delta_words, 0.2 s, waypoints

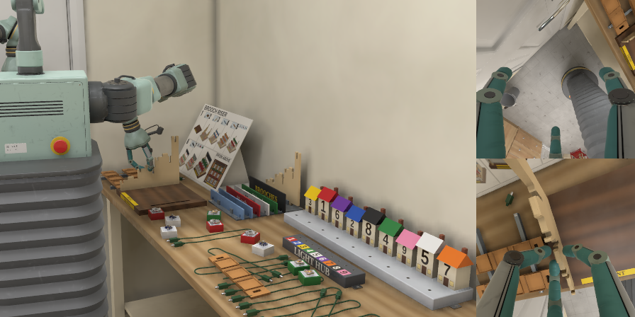R -328 576 2189, 28 95 16, -33 25 -91, 20, tips 0 -17 146, 17 12 146, -15 7 145. L -753 326 2127, 0 100 0, 96 0 27, 142, tips 0 82 147, 71 -41 147, -71 -41 147. Base. Camera 666, 0 24 97, 100 -1 0

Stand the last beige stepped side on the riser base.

R left 1 up 30 open 2t500498501i500498500m499503501 L right 0 tipaway 0 B500500500
